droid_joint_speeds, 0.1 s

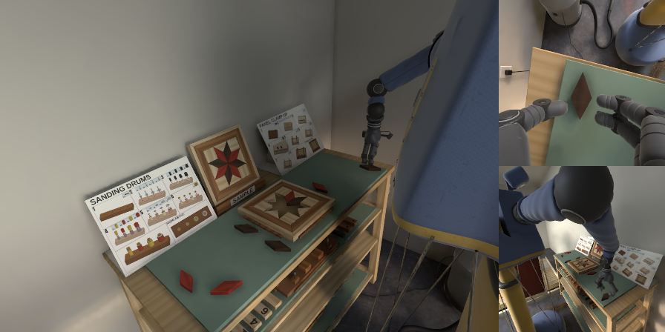R joints 74 101 -108 122 -59 -15 20, 337 -658 64, 0 0 -100, 7 100 0, 43, tips 0 -34 159, 15 32 161, -15 32 161. Torso joints 882. Camera 132 752 773, 49 -74 -46, -86 -51 -10

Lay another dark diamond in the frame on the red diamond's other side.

[0.16, 0.01, -0.13, 0.00, -0.04, -0.01, -0.01, 0.72, 0.000, 0.000, 0.000, 0.000, 0.000, 0.000, 0.000, 0.000, 0.000, -0.001]
